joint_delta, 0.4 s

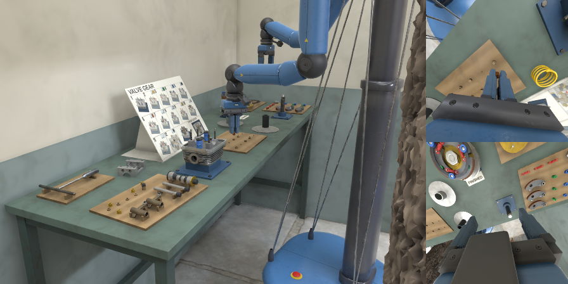R joints 20 28 81 0 -108 -20, 562 -394 264, 0 0 -100, 0 -100 0, 94. L joints -3 -10 96 0 -86 -35, 368 199 85, 0 0 -100, 62 79 0, 10. Torso joints 845. Base. Camera -434 1403 484, 57 -76 -30, -80 -60 0

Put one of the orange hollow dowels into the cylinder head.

R500500499500500500500 L661469634498395003490 B500500500
